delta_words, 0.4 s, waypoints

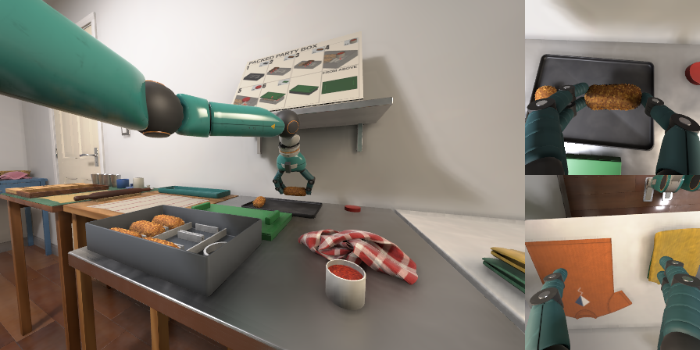R 566 -76 -29, 0 100 0, -91 0 40, 126, tips 0 -75 146, 12 74 147, -12 74 147. L 110 91 597, 20 83 52, 91 4 -41, 73, tips 0 47 146, 12 -41 147, -12 -43 147. Base. Head 24 4. Camera 160, 0 7 100, 100 0 0

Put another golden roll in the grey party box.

R right 0 tipaway 0 L left 73 up 19 near 70 tipnear 4 tipleft 2 close 16t500495500i500504500m500505500 B500500500
